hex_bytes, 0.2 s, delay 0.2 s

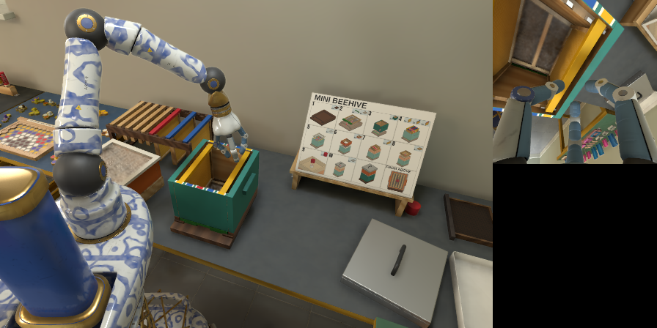R -34 610 823, 24 97 -8, 91 -25 -34, 35, tips 0 -26 146, 22 13 146, -22 13 147. Base. Camera 884, 0 62 78, 100 0 0

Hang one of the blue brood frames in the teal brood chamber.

99665778E87C7FD800C06800800800800800800800800800800800800
